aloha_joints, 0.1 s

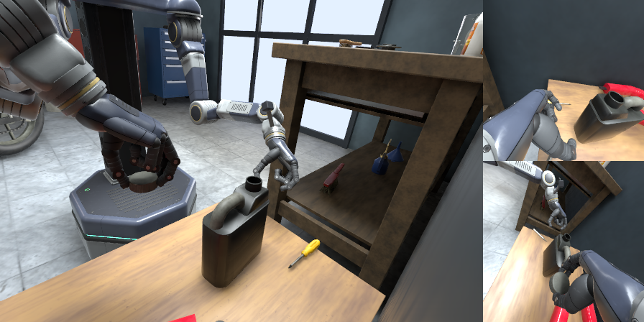R joints 23 66 -27 49 61 -95 -63, 626 -206 248, 0 0 -100, 34 94 0, 36, tips 15 21 124, 24 73 125, 6 72 125, -10 43 56, -22 42 51. L joints -1 31 8 67 35 -57 15, 652 107 135, 13 -74 -66, -97 -23 7, 39, tips 15 -8 119, 15 -80 113, 6 -43 74, -10 -40 66, -21 -39 60. Torso joints 262. Camera 966 -333 453, -63 65 -43, 69 72 8
[-0.012, 0.545, 0.148, 1.163, 0.618, -0.994, 0.264, 0.40, 0.015, -0.008, 0.119, 0.015, -0.080, 0.113, 0.006, -0.043, 0.074, -0.010, -0.040, 0.066, -0.021, -0.039, 0.060, 0.394, 1.146, -0.469, 0.856, 1.065, -1.660, -1.106, 0.38, 0.015, 0.021, 0.124, 0.024, 0.073, 0.125, 0.006, 0.072, 0.125, -0.010, 0.043, 0.056, -0.022, 0.042, 0.051, 0.262]

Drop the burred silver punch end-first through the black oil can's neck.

[-0.074, 0.493, 0.101, 1.285, 0.272, -1.031, 0.554, 0.26, 0.016, -0.019, 0.106, 0.016, -0.070, 0.107, 0.006, -0.043, 0.075, -0.010, -0.040, 0.066, -0.021, -0.040, 0.060, 0.394, 1.146, -0.469, 0.855, 1.065, -1.660, -1.106, 0.22, 0.017, 0.043, 0.119, 0.022, 0.061, 0.122, 0.006, 0.062, 0.122, -0.010, 0.042, 0.056, -0.021, 0.042, 0.051, 0.262]
